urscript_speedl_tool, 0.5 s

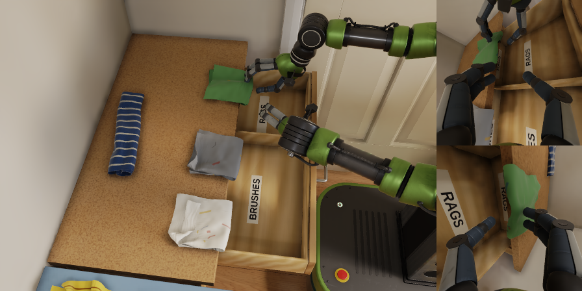R 82 929 868, -83 56 -1, -56 -83 8, 46, tips 0 -32 146, 12 31 147, -12 31 147. L 128 906 717, -34 47 81, 71 70 -10, 46, tips 0 32 145, 12 -31 147, -12 -31 146. Base. Camera 1697, -2 82 57, 100 3 0

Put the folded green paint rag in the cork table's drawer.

speedl(in_tool([-0.035, -0.012, -0.021, 0.09, 0.29, 0.02]), a=5) # right
rq_move(161) # right
set_thumb([0.000, 0.000, 0.000]) # right
set_index([0.000, 0.000, 0.000]) # right
set_middle([0.000, 0.000, 0.000]) # right
speedl(in_tool([0.018, -0.025, 0.126, 0.12, -0.26, 0.13]), a=5) # left
rq_move(162) # left
set_thumb([0.000, 0.000, 0.000]) # left
set_index([0.000, 0.000, 0.000]) # left
set_middle([0.000, 0.000, 0.000]) # left
set_base([0.000, 0.000, 0.000])
